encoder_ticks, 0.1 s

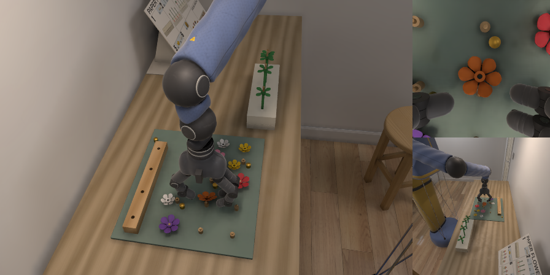R joints 78 11 -108 90 -70 -12 -23, 679 90 49, -1 0 -100, -98 -22 1, 56, tips 0 -40 165, 15 39 167, -15 39 167. Torso joints 900. Base. Camera 427 575 817, 31 -63 -71, -92 -38 -6
2940,2168,815,3077,1256,1917,1785,56,0,-40,165,15,39,167,-15,39,167,900,0,0,2048

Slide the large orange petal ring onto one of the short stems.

2940,2172,819,3080,1253,1917,1800,57,0,-40,165,15,39,167,-15,39,166,900,0,0,2048
